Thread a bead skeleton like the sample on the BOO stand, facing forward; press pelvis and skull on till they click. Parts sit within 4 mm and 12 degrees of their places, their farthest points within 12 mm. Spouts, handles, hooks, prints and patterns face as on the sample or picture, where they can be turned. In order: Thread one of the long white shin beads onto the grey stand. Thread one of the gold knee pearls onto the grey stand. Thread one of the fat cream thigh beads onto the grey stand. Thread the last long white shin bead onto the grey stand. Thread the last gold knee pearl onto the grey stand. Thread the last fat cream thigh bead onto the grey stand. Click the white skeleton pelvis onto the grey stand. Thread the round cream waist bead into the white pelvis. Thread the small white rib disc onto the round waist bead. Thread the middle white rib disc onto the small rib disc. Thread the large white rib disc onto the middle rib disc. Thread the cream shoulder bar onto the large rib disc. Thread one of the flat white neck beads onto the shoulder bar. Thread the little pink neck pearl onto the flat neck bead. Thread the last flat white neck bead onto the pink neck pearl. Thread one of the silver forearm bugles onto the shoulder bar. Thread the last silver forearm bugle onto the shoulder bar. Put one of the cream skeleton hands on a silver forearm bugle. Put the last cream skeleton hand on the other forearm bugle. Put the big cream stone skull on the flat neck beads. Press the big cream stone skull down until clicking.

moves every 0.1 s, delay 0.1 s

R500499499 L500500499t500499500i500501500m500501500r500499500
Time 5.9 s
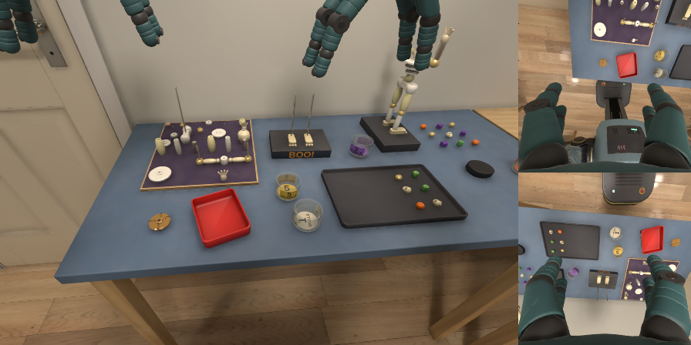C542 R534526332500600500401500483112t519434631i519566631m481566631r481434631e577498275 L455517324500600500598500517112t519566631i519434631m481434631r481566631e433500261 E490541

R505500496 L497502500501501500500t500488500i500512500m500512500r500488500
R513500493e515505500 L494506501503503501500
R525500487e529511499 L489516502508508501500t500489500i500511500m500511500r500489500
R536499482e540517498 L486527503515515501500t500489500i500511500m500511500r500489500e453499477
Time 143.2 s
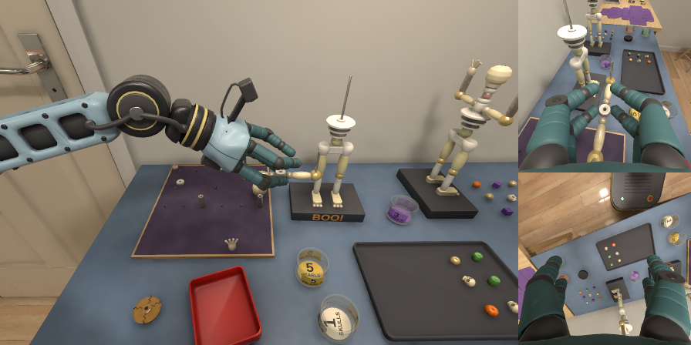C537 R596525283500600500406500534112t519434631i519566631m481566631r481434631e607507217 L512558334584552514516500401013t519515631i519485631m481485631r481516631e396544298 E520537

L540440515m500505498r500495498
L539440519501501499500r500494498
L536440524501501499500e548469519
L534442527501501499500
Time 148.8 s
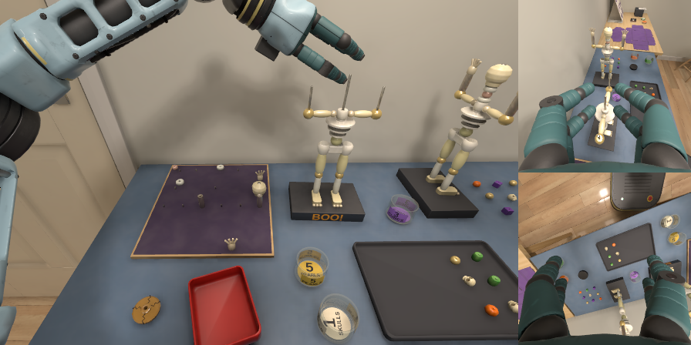C537 R596524283500600500406500534112t519434631i519566631m481566631r481434631e607506217 L531521353585551514517500401026t519521631i519479631m481479631r481521631e424527312 E520537

L442522506501479496500e444516473
L441532508501479496500
L441536509501480496500
L441537510501481497500
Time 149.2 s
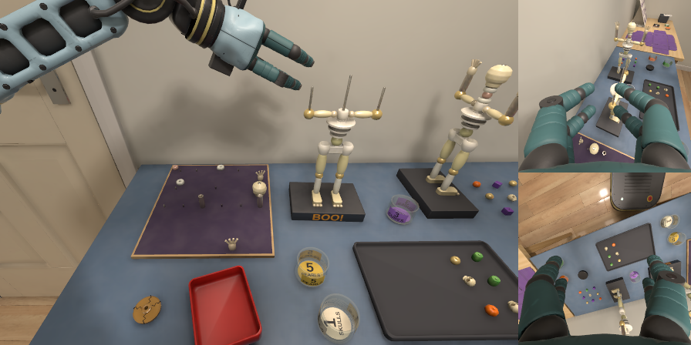C537 R596524283500600500406500534112t519434631i519566631m481566631r481434631e607507217 L513527355582547534538500408026t519521631i519479631m481479631r481521631e408530305 E520537

L440537511501482498500
L440538512501484498500
L441539512501485499500
L442540513501487499500
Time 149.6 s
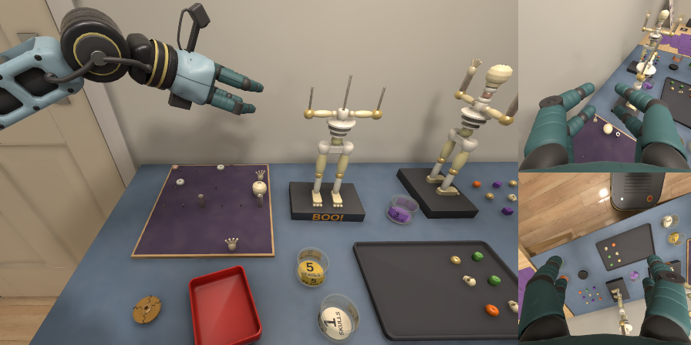C537 R596524283500600500406500534112t519434631i519566631m481566631r481434631e607507217 L494539360575543550556500417026t519521631i519479631m481479631r481521631e394541295 E520537

L443540513501488499500
L443542513501490499500
L445545513500491500500
L447548513500493500500
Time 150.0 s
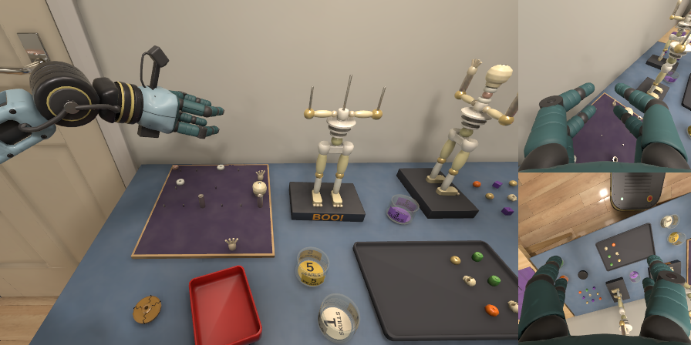C537 R596524283500600500406500534112t519434631i519566631m481566631r481434631e607507217 L475552365569541560566500425026t519521631i519479631m481479631r481521631e386553284 E520537

L451551512500494500500e491523469
L456554511501495500500e494522473
L465555508
L474553506
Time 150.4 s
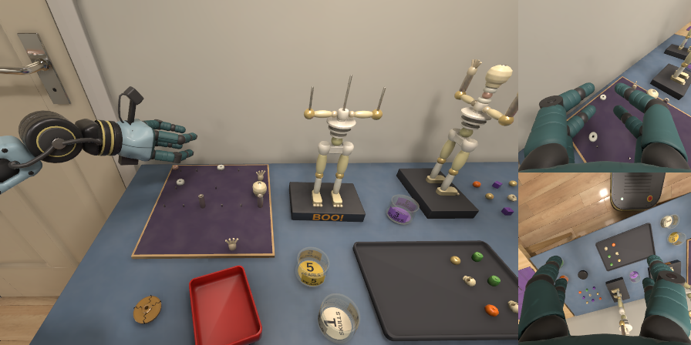C537 R596524283500600500406500534112t519434631i519566631m481566631r481434631e607507217 L460569369565541564570500429026t519521631i519479631m481479631r481521631e382561273 E520537

L484545503
L491534501
L495521500
L498510499
